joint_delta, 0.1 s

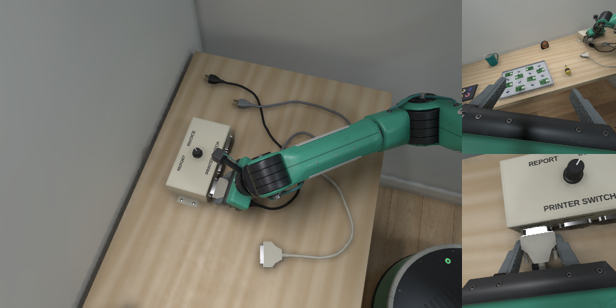R joints 3 50 8 87 -152 74 43, 537 -700 29, 34 -39 -86, -76 -65 0, 54. L joints 40 40 -31 135 -121 63 -9, 513 74 340, 52 -76 -39, -84 -41 -35, 110. Torso joints 666. Camera 642 -414 875, -18 -39 -90, -85 52 -5

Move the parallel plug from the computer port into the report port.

R519500491475497484489490 L502497497496499501499500
